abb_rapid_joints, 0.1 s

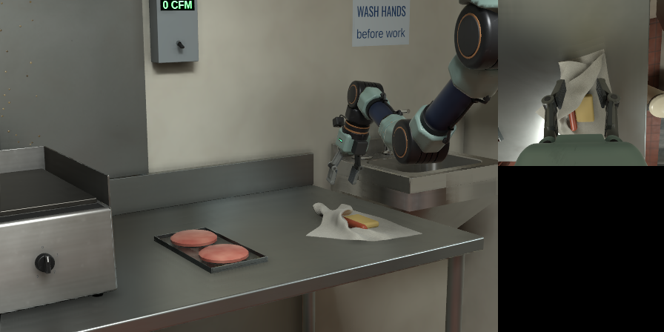R joints 20 45 65 8 -93 -8, 611 -188 102, 31 4 -95, -17 -98 -10, 54. Torso joints 341. Base. Camera -846 1092 521, 81 -55 -20, -56 -83 -1
MoveAbsJ [20.1,44.6,64.9,8.2,-92.9,-7.7], vmax, fine, tool0;
g_MoveTo 53.7;
Set_torso [341.0];
Set_base [0.0,0.0,0.0];

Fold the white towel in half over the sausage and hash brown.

MoveAbsJ [15.8,45.8,64.7,1.2,-100.6,-17.5], vmax, fine, tool0;
Set_base [0.1,0.1,0.0];
